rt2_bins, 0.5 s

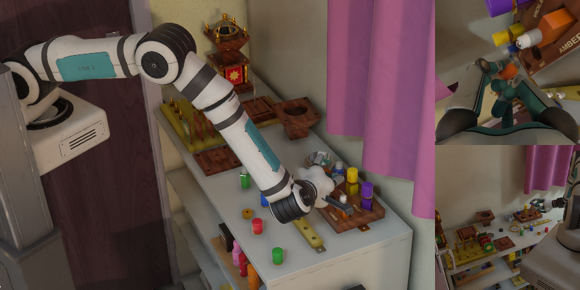R 500 -480 103, 88 29 -38, -42 85 -32, 22, tips 0 -20 148, -22 7 87, -9 -14 111, -12 16 146, -39 -13 146. Base. Camera -594 -1286 1115, 57 61 -55, 69 -72 -8

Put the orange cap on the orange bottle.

0 114 80 132 130 143 149 224 128 128 128 128 128 128 128 128 128 128 128 128 128 128 128 128 128 128
